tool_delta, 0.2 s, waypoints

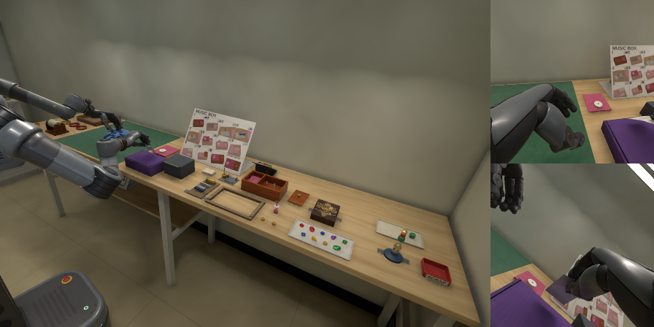R -492 530 1190, 37 69 63, 24 -72 65, 0, tips 16 43 124, 24 56 124, 6 55 125, -13 52 121. L -680 498 1305, 57 80 -20, -34 2 -94, 41, tips 17 -18 123, 26 -75 125, 6 -75 124, -15 -75 121. Base. Camera 670, 3 45 89, 100 -7 0

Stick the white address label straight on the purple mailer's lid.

R501495507502501502500t501508497i500496498m500496498r500499500 L500500500500500500501t500500500i500500500m500501500r500500500 B500500500
